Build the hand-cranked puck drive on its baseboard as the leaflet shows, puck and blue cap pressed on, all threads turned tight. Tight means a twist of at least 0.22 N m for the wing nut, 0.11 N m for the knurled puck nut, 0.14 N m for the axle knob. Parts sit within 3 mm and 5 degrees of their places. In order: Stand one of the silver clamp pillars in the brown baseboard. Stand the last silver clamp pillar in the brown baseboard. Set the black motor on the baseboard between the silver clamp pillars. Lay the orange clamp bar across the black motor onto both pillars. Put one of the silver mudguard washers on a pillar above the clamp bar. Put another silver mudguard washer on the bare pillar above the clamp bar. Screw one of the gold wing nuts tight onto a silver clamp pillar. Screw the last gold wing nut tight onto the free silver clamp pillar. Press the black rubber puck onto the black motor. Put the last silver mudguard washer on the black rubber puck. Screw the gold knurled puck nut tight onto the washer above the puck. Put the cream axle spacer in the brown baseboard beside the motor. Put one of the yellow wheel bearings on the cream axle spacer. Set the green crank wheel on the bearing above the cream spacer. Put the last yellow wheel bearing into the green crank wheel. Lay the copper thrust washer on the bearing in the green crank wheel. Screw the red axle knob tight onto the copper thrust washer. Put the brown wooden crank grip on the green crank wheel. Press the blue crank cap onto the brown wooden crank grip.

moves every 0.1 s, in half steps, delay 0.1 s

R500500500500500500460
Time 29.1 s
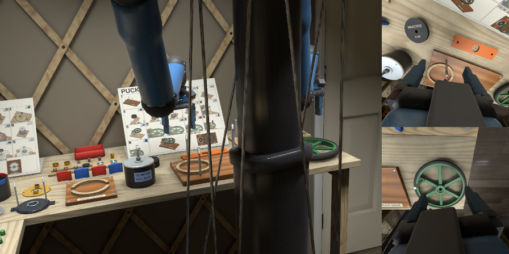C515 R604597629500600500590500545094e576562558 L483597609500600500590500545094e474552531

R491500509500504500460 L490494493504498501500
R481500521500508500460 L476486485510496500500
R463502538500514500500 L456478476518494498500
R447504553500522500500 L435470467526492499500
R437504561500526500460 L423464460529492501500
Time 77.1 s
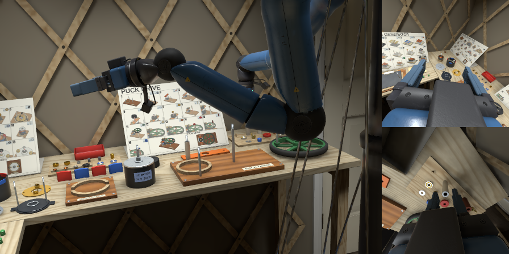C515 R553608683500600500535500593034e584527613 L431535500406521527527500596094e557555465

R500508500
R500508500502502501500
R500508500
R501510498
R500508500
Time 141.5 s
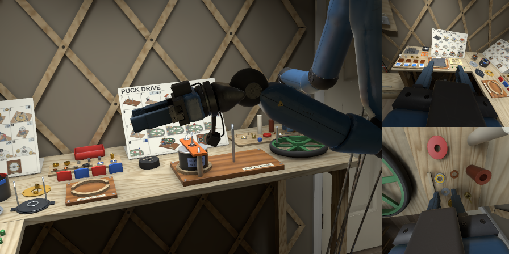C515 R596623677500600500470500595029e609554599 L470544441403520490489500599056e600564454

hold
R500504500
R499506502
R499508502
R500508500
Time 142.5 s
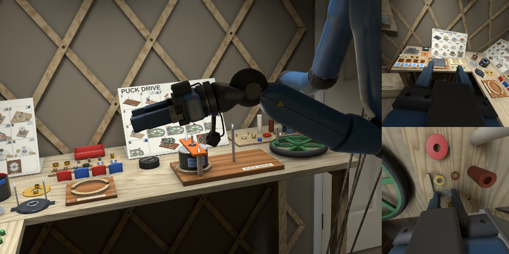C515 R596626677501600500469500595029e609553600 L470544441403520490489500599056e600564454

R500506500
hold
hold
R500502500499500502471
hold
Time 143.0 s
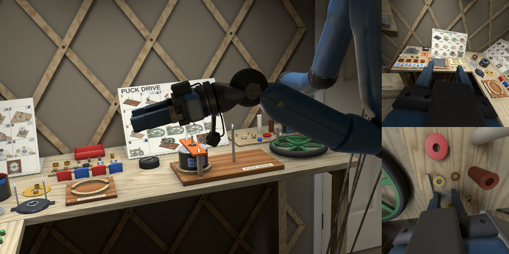C515 R596627677500600500469500595029e609553600 L470544440403520490489500599056e600564454

hold
hold
hold
hold
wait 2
R501480498
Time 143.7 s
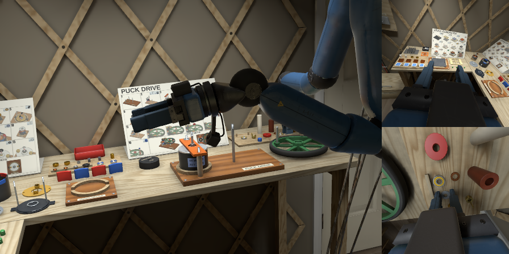C515 R596627677500600500469500595022e609553600 L470544440403520490489500599056e600564454

R498458496
R483448490
R465450477500502500500
R443460460
R425468447500502500500
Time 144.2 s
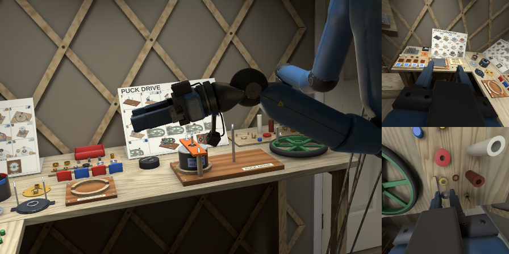C515 R590616674500600500470500595022e609555597 L470544441403520490489500599056e600564454

R417474441500502500500
R414478439500504500500
R415480437
R417482434497502500500
R418484432499502502500
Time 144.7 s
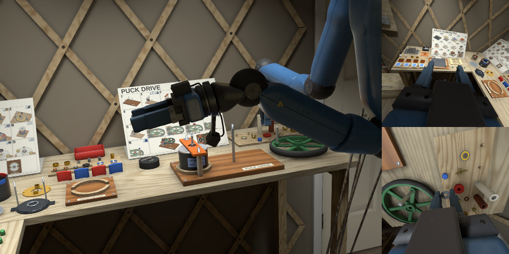C515 R565609655501600500473500596022e602559585 L469544441403520490489500599056e600564454

R419486431499504502500
R420486429
R422486427500502500500
R427488424500502500500
R428488422499504502500
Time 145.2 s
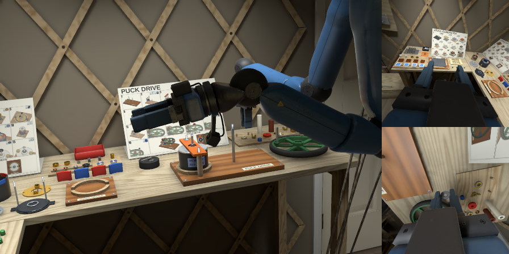C515 R543605635501600501475499597022e597561577 L469544441403520490489500599056e600564454

R429488420
R433486418499502502500
R438486414497502500500
R439488413498504499500
R440488411
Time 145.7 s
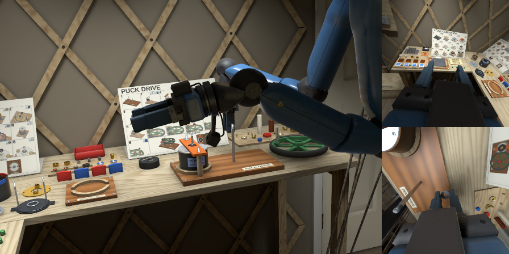C515 R525602612501600500479500598022e591560571 L470544441403520490489500599056e600564454

R443486411499502502500
R447486409499502502500
R448488407499504502500
R449488405
R451486406500502500500
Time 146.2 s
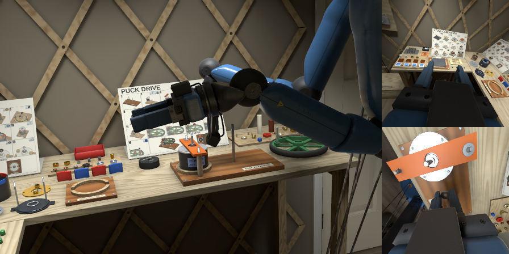C515 R510599586500600500481500598022e584559564 L470544441403520490489500599056e600564454

R454488409500502500500
R457488416
R471492438497502500500
R482494463
R491498479
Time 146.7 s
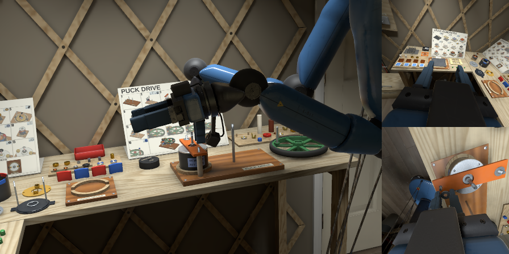C515 R500596567500600500483500599022e577556559 L469544440403520490489500599056e600564454

R495498489
R498498496
hold
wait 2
R502502501
R502506501
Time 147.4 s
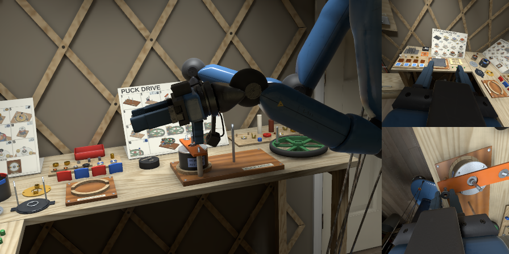C515 R499596565500600500483500599022e577556558 L469544440403520490489500599056e600564454

R500508500
R499508502
R500508500
R500508500
R500510500
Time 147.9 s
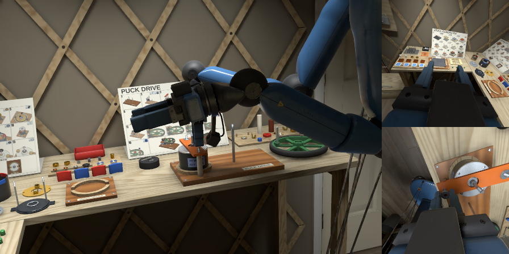C515 R499598565500600500483500599022e577556558 L469544441403520490489500599056e600564454

R500510500
R500510500
R500510500
R502512501
R500510500
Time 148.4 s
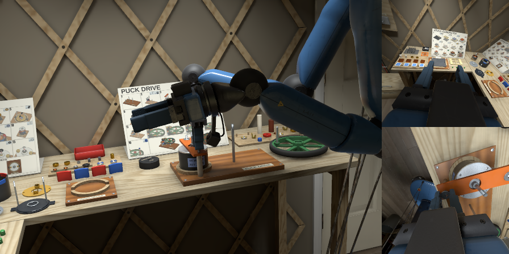C515 R499601565500600500483500599023e578557558 L470544440403520490489500599056e600564454

R500508500
R500508500
R502508501
hold
hold
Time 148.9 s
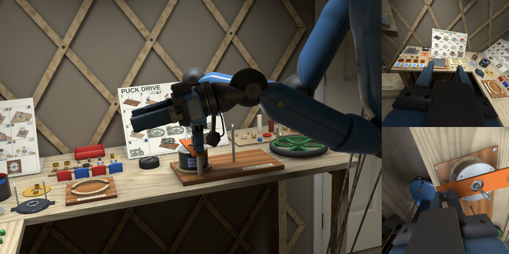C515 R499603565500600499483501599023e578557558 L470544440403520490489500599056e600564454

hold
hold
R500500500501500498510
R500500500501500498509
hold
hold
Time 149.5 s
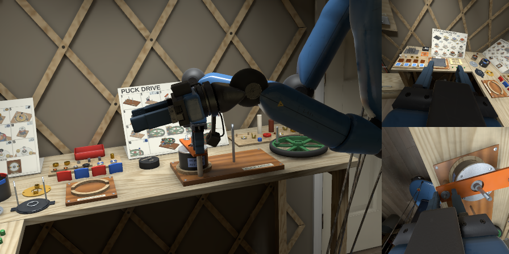C515 R499604565501600500483500599033e578557558 L469544441403520490489500599056e600564454

hold
hold
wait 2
R500478500500500500491
R502458504500502500500
R508456513499506502500
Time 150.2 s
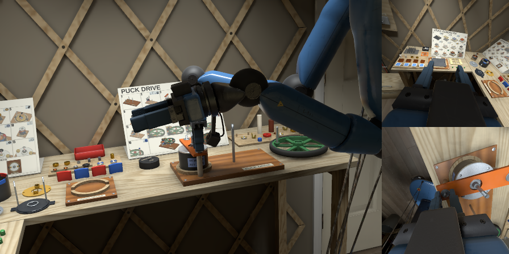C515 R499599566501600500483500599023e577556558 L469544441403520490489500599056e600564454

R516466529500512500500
R531482554500520500500
R542498576500528500500
R549510586500532500500
R551514590500532500500
